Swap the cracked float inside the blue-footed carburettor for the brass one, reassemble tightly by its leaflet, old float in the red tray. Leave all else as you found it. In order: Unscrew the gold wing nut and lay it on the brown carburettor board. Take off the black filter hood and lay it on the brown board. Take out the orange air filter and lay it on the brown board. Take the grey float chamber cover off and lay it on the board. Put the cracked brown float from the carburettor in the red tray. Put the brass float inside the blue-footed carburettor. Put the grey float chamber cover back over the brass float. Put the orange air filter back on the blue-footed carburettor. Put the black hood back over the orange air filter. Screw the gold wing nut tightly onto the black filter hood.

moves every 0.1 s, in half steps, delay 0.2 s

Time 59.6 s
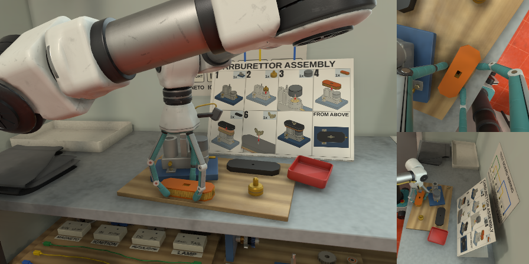C518 R487584409500600500463500407073t500454699i536521699m464521699e525489332

hold
R498476499
R497450501
R500410506
R501384513500498500500t500503500i498498500m502499500
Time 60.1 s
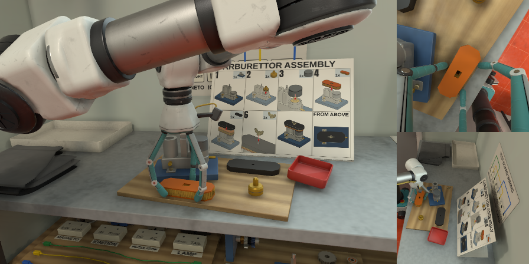C518 R487583409500600500463500407077t500455699i539523699m462522699e525489332

R504388526500486500500t500505500i496497500m504497500
R508406538500474500500t500505500
R509426545498464499500t500501500i499500500m501499500
R511436550498460499500t500505499i494496499m506497499e527554559
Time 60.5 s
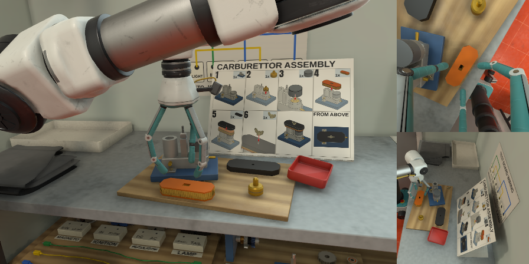C518 R488568411500600501465501406072t500458699i537521699m463521699e524486330

R514448554498456499500t500500501i500500501m500500501e515510552
R515458558500452500500t500504500i495497500m505497500e495448543
R515466563500450500500t500500501i501501501m499501501e481408540
R515470567501448498500e478408543
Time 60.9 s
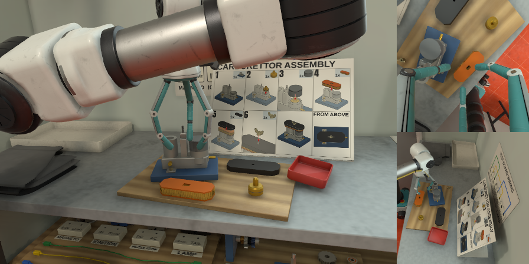C518 R490558419500600500485500401062t500462699i532518699m468519699e528492339

R517480574502444501500t500499500i502501500e481430551
R520496582502432501500
R521514580502432501500
R516532561503450499500
